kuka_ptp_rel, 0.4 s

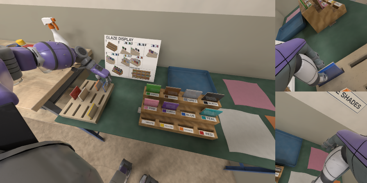R joints 132 52 -57 88 -102 108 -149, 502 -288 542, 0 0 -100, 100 0 0, 96, tips 15 -12 123, 21 106 124, 4 106 125, -13 107 122. L joints 89 78 -92 75 133 -62 -95, 417 431 78, 1 0 -100, -29 96 0, 3, tips 15 -36 124, 21 -53 125, 3 -54 125, -13 -53 122. Torso joints 463. Base. Head 28 52. Camera 138 35 543, 54 29 -79, 47 -88 0

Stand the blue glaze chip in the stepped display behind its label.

L: PTP_REL {A1 2.65, A2 2.34, A3 2.03, A4 3.13, A5 -2.42, A6 -2.94, A7 4.08}
L: GRIP(0.0)
